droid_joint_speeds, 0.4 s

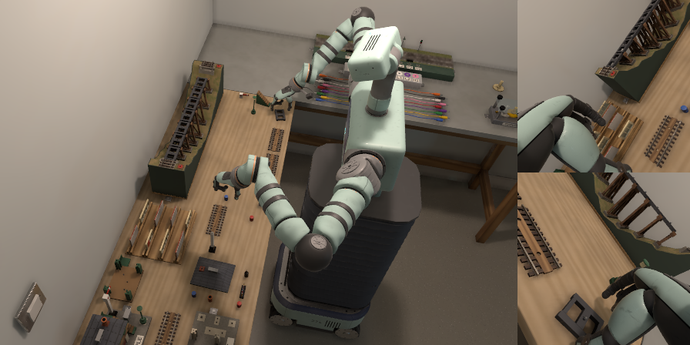R joints 23 103 -62 130 26 -26 79, 331 -373 40, 0 0 -100, 96 27 0, 39, tips 13 4 105, 13 75 105, 5 37 62. L joints 55 90 -43 131 92 -75 68, 428 261 232, 0 0 -100, -97 26 0, 39, tips 13 -4 104, 13 -74 105, 5 -36 62. Torso joints 296. Base. Camera 248 1134 1394, 6 -64 -76, -98 -18 7

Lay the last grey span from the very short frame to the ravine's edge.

[0.00, -0.01, 0.00, -0.01, -0.01, 0.02, -0.02, 0.51, 0.000, 0.000, 0.000, 0.000, 0.000, 0.000, 0.000, 0.000, 0.000, 0.00, 0.00, 0.00, 0.00, 0.00, 0.00, 0.00, 0.52, 0.000, 0.000, 0.000, 0.000, 0.000, 0.000, 0.000, 0.000, 0.000, 0.000, 0.000, 0.000, 0.000]
